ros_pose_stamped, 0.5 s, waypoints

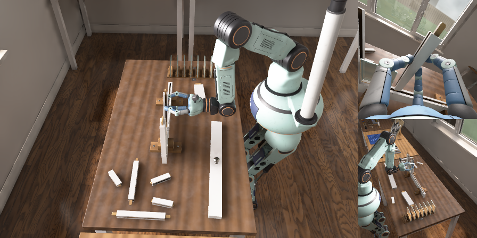R 495 173 204, 100 2 0, 2 -100 -6, 27, tips 0 -18 146, 18 15 148, -19 14 149. Base. Camera 421 1102 1097, 2 -69 -72, -100 -3 0
pose: {position: {x: 0.4950, y: 0.1728, z: 0.2037}, orientation: {x: -0.708, y: 0.014, z: -0.706, w: 0.031}}
gripper: {position: 0.0271}
thumb: {thumb_x: 0.0000, thumb_y: -0.0180, thumb_z: 0.1462}
index: {index_x: 0.0180, index_y: 0.0145, index_z: 0.1482}
middle: {middle_x: -0.0185, middle_y: 0.0145, middle_z: 0.1490}
base: {forward: 0.0000, left: 0.0000, turn_left: 0.000}

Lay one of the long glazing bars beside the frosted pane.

pose: {position: {x: 0.4963, y: 0.1767, z: 0.2104}, orientation: {x: -0.710, y: 0.031, z: -0.704, w: 0.003}}
gripper: {position: 0.0121}
thumb: {thumb_x: 0.0000, thumb_y: -0.0099, thumb_z: 0.1427}
index: {index_x: 0.0208, index_y: 0.0103, index_z: 0.1483}
middle: {middle_x: -0.0209, middle_y: 0.0108, middle_z: 0.1491}
base: {forward: -0.0001, left: 0.0002, turn_left: 0.000}
